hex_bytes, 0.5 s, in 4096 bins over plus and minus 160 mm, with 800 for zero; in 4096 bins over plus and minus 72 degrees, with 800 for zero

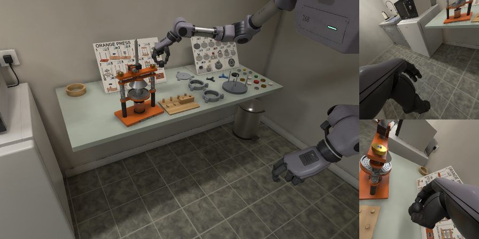R -75 481 1225, 3 100 1, -100 3 -4, 27, tips 15 26 124, 22 67 125, 5 67 125, -12 43 56, -28 40 51. L 376 531 469, 11 98 18, 99 -12 8, 59, tips 15 -9 124, 24 -84 125, 5 -84 126, -11 -40 66, -27 -37 60. Base. Camera 1479, 3 58 81, 100 -6 0

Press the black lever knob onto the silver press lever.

B6D9A332E8007F7621E0080080080080080080080080080080080080080080080080080080080080080061B800800800800800800800800800800800800800800800800800800
